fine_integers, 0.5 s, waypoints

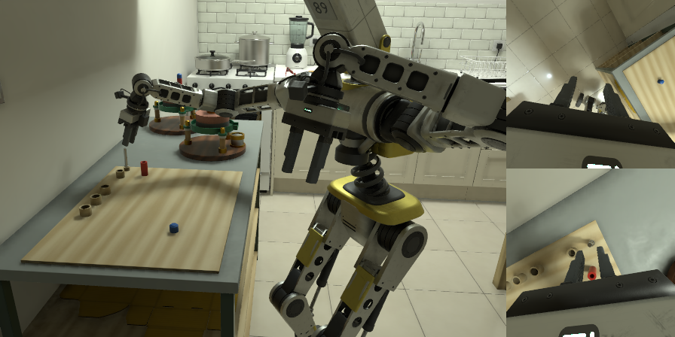R 531 -560 119, 24 -24 -94, -71 -70 0, 25. L 397 281 294, 30 6 -95, 21 -98 0, 50. Base. Camera 797 861 575, -43 -82 -37, -89 46 2
53072,-55973,11924,27399,-11450,4751,2457,39742,28110,29440,-30568,-3231,-4779,5019,0,0,0

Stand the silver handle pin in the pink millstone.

53837,-56727,11130,27383,-11488,4764,2457,39741,28118,29433,-30569,-3232,-4776,5019,1,3,3
